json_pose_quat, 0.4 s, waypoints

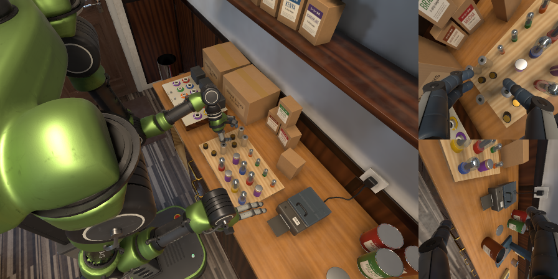R 362 -248 206, 68 -7 -73, 73 -8 68, 126, tips 0 -75 146, 12 74 147, -12 74 147. L 520 119 175, 55 -7 -83, -68 -62 -39, 51, tips 0 34 145, 12 -33 146, -12 -34 146. Base. Camera 160 -416 996, 25 53 -81, 90 -44 -2
{"right": {"position": [0.362, -0.248, 0.206], "rotation": [0.270, 0.691, 0.624, 0.244], "gripper": 0.126, "thumb": [0.000, -0.075, 0.146], "index": [0.012, 0.074, 0.147], "middle": [-0.012, 0.074, 0.147]}, "left": {"position": [0.520, 0.119, 0.175], "rotation": [0.095, -0.858, 0.425, -0.272], "gripper": 0.051, "thumb": [0.000, 0.034, 0.145], "index": [0.012, -0.033, 0.146], "middle": [-0.012, -0.034, 0.146]}, "base": [0.000, 0.000, 0.000]}

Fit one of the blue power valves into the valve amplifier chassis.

{"right": {"position": [0.362, -0.249, 0.206]}, "left": {"position": [0.521, 0.024, 0.171], "rotation": [0.018, -0.949, 0.295, -0.107]}}
